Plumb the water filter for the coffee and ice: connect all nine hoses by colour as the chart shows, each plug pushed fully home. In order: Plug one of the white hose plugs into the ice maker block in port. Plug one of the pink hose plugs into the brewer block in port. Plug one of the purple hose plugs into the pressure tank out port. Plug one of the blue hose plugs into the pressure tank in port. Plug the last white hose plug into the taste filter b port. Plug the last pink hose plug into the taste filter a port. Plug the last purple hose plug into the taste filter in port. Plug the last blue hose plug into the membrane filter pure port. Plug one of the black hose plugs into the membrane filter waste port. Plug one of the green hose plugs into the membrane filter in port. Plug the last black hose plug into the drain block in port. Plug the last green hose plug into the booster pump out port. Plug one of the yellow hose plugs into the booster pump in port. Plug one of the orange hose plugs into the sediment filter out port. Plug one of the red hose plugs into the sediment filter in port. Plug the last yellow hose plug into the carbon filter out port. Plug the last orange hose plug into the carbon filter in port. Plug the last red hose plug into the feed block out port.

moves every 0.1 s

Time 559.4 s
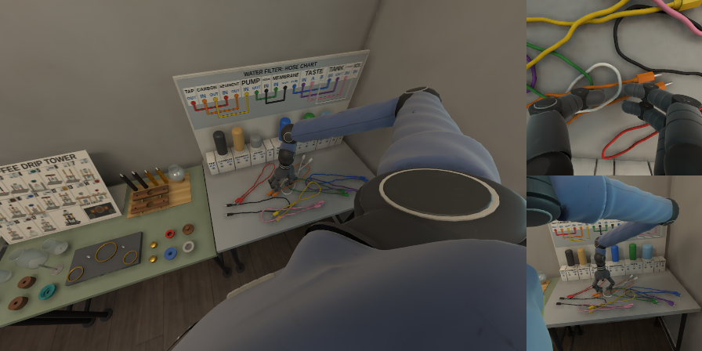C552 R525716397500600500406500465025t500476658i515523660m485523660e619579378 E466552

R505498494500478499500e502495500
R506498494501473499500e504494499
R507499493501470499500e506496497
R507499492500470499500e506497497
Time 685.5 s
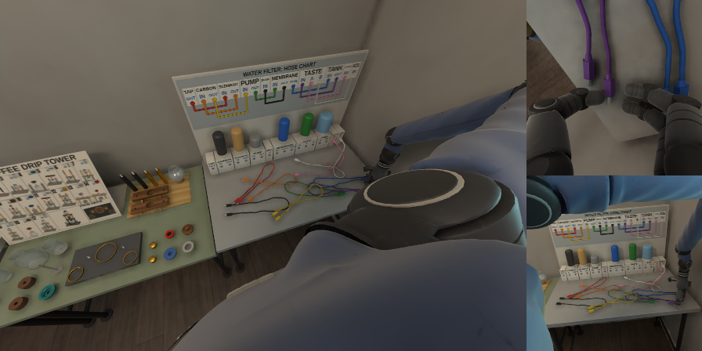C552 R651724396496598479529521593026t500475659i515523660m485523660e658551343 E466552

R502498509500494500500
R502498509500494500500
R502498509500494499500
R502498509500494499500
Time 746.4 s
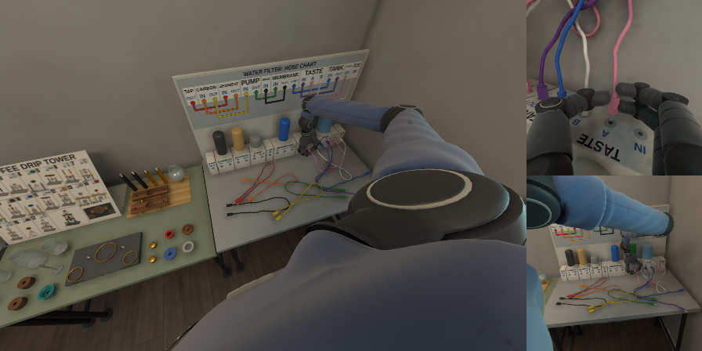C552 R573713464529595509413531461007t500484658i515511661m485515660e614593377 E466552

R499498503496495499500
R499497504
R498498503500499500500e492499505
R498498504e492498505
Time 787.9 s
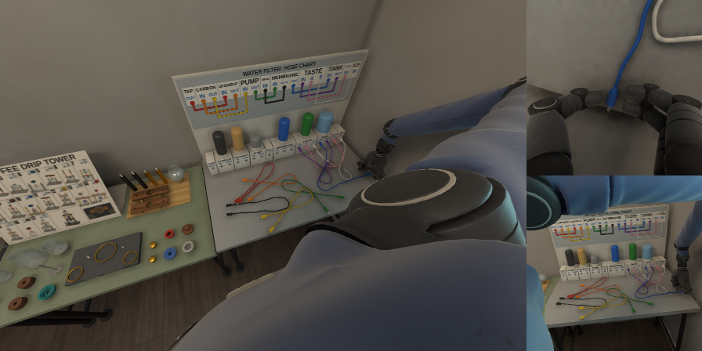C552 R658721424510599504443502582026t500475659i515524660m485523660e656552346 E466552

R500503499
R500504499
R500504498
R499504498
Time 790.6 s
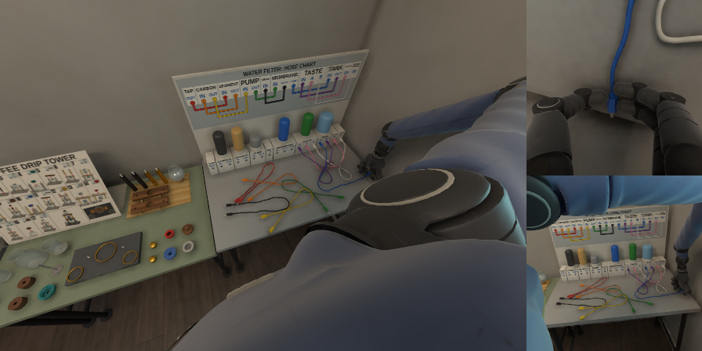C552 R658725425510599504443502582009t500480659i515508660m485515660e655555347 E466552

Ri500495500
Rt500505498i500498499m500497499
Rt500506498
hold
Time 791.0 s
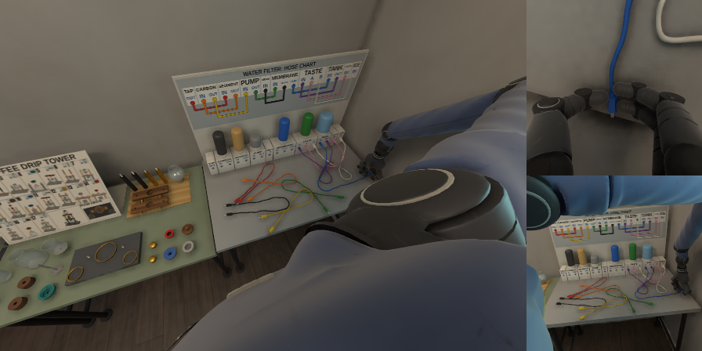C552 R658725425510599504443502582008t500480659i515507660m485515660e655555347 E466552

Ri500498499
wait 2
R500498499
hold
Rm500496498
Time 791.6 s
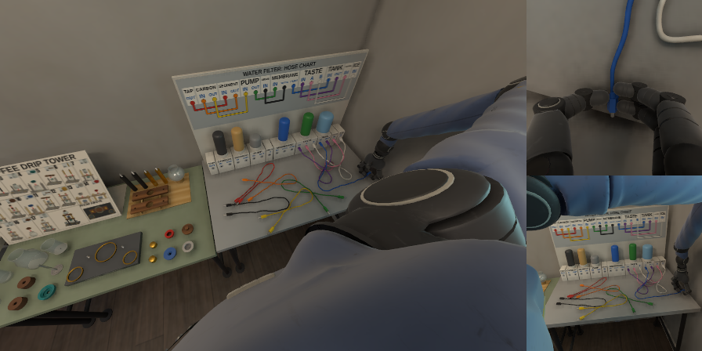C552 R658725424510599504443502582008t500481659i515508660m485515661e655555347 E466552

hold
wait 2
R500498499
hold
hold
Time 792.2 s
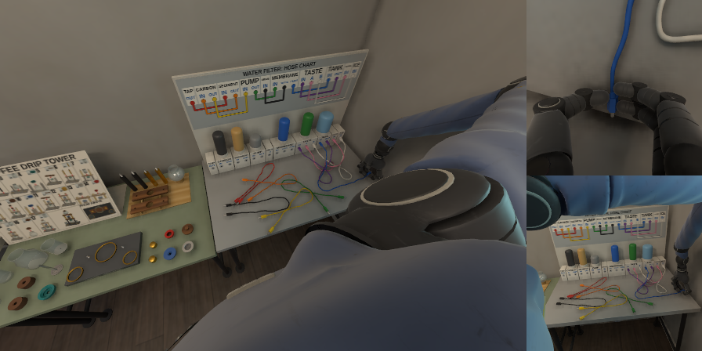C552 R658725424510599504443502582008t500481659i515508660m485515660e655555347 E466552

R499498498t500503498i500500499m500499499
Rt500498500i500508500m500504500
Rt500495501i500514500m500508500
Rt500494501i500514500m500508500
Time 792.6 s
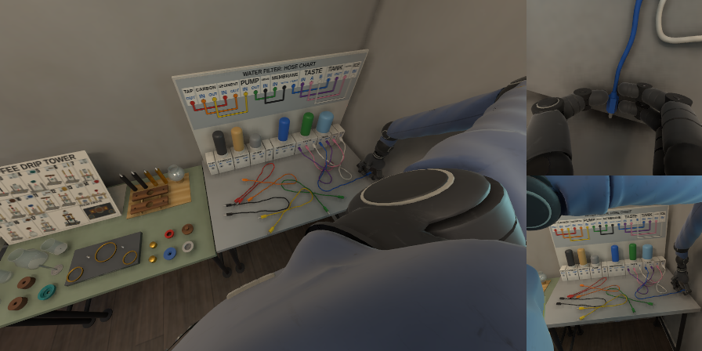C552 R658725424510599504443502582014t500479659i515514660m485518660e655555347 E466552

Rt500496499i500509500
Rt500498499
Ri500502500
Ri500502500
hold
Ri500500501
hold
Ri500499500
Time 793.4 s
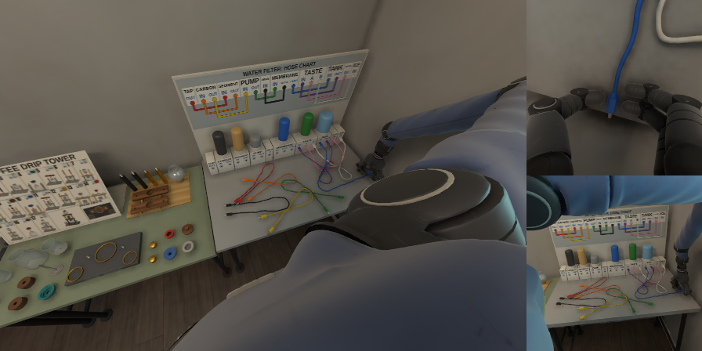C552 R658725424510599504443502582026t500475659i515523660m485523660e655555347 E466552

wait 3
R501498498
hold
R500498498
hold
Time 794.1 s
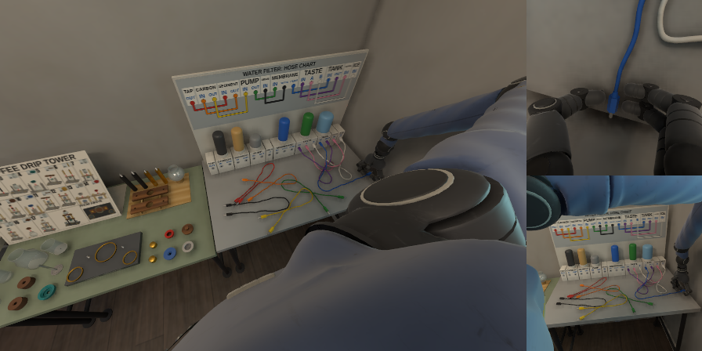C552 R659725424510599504443502582026t500475659i515523660m485523660e655555347 E466552

hold
R500498499500498500500
R500499498501492499500
R500501498501490499500
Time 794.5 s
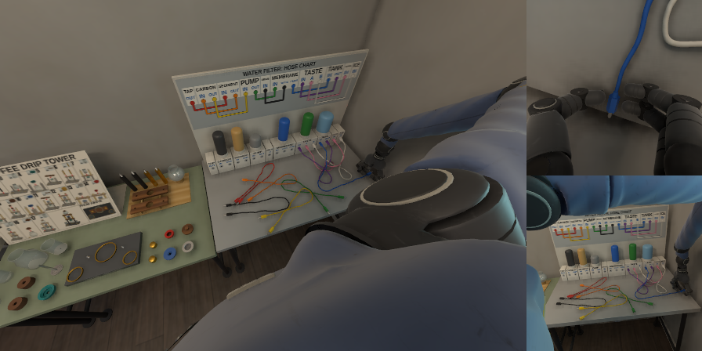C552 R659725424510599505438502579026t500475659i515523660m485523660e656554346 E466552

R500502498
R500498499500500500500i500501501
R500498498500500500500i500501502
hold
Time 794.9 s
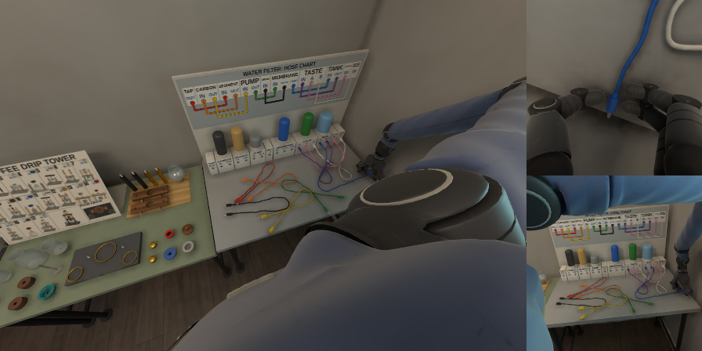C552 R659725424510599506435502576026t500475659i515523659m485523660e656554346 E466552

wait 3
Rt500501500m500499500
Rt500505500i500496501m500495500
hold
Rt500504500i500495500m500495500
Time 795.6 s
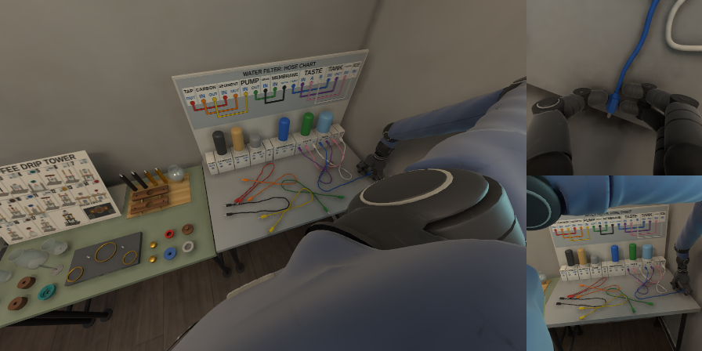C552 R659725424510599506435502576018t500479659i515520660m485519660e656554346 E466552

Rt500503500i500495500m500495500
Rt500503500i500495500m500495500
Rt500503500i500496501m500495500
Rt500499500i500496501m500495500
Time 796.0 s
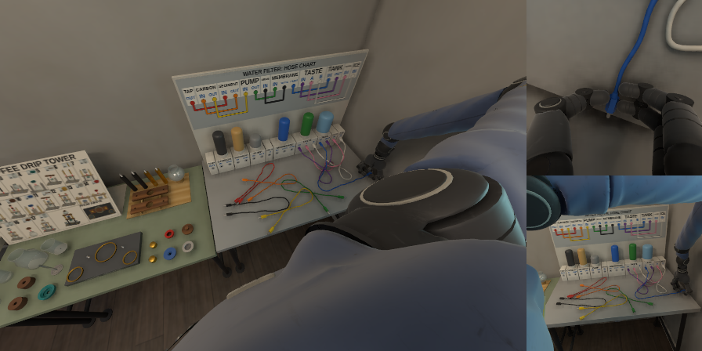C552 R659725424510599506435502576011t500481659i515515660m485515661e656554346 E466552

Ri500496501m500500499
R500500499i500495500m500501499
R500501499i500495500
Ri500495500
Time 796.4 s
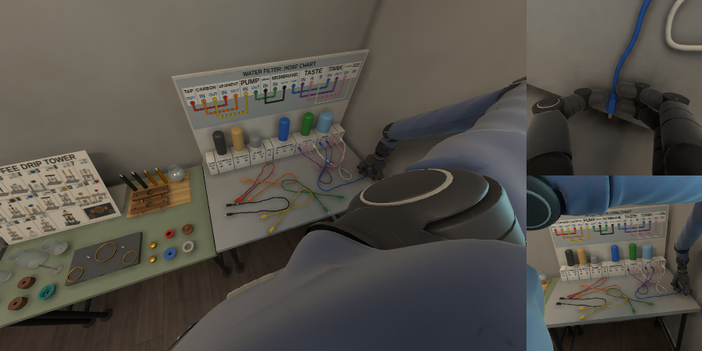C552 R659725424510599506435502576011t500480659i515511660m485515660e656554347 E466552

hold
R501501498i500496500
Ri500496500
Ri500496501
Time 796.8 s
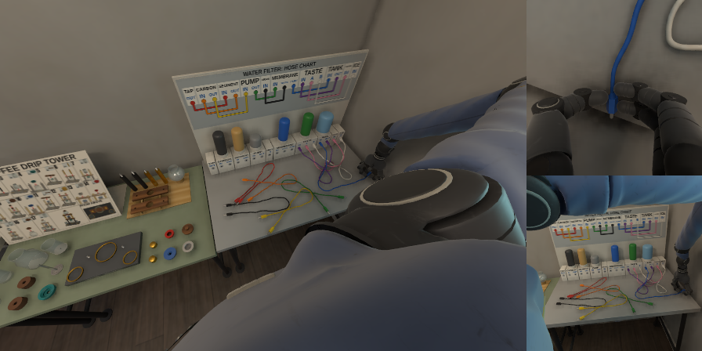C552 R659725424510599506435502576010t500479659i515508659m485515660e656554347 E466552

Ri500496501
Ri500496501
Ri500495500
Rt500506498i500498499m500498499
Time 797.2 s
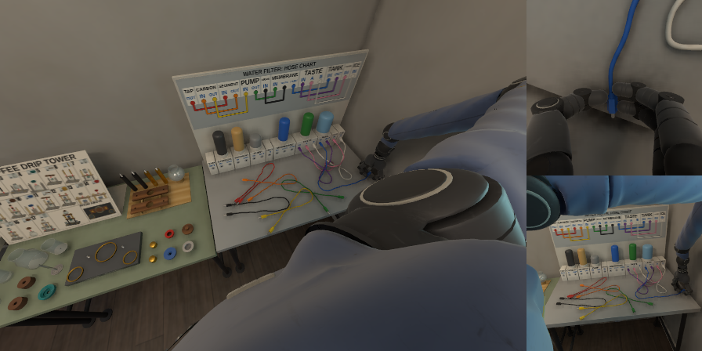C552 R659725424510599506435502576009t500479659i515506660m485515660e656554347 E466552

Rm500497499
hold
hold
R499499499
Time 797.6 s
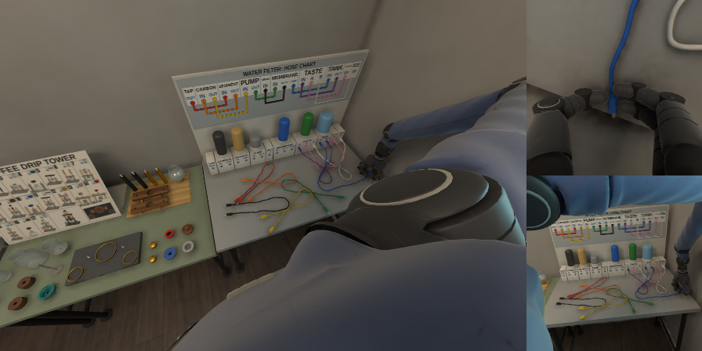C552 R659725424510599506435502576008t500480659i515507659m485516660e656554347 E466552

R497487499500498499500
R493472499500496499500
R484458500499494499500t500504498i500497499
R475451501498491499500t500504498i500496498m500497499
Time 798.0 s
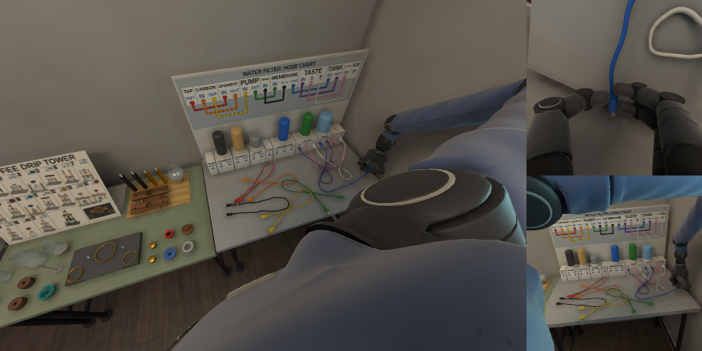C552 R655715424511599506431503572007t500482659i515507660m485515660e658548343 E466552

R469449502497489498500t500505498m500496499
R466450504497488498500t500505498i500495497m500496498
R465452504498487498500t500505498m500495498
R464454504499486499500t500506498i500494497
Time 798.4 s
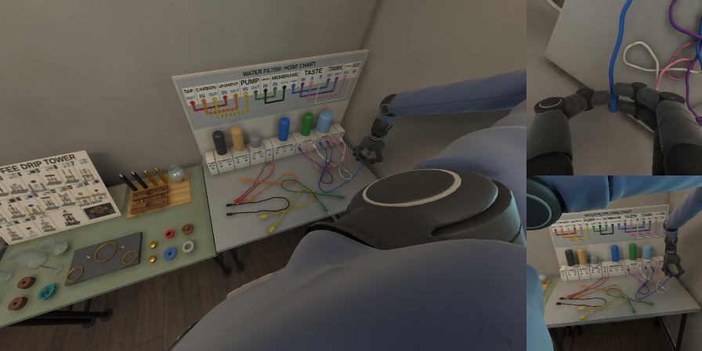C552 R639691426513599506417507556006t500483658i515508661m485515661e661540339 E466552

R458460504500486501500t500506497m500494497
R451470504500486502500t500507497i500493496
R445483506500486500500m500493497
R441494508500486498500t500508496i500492495m500492496
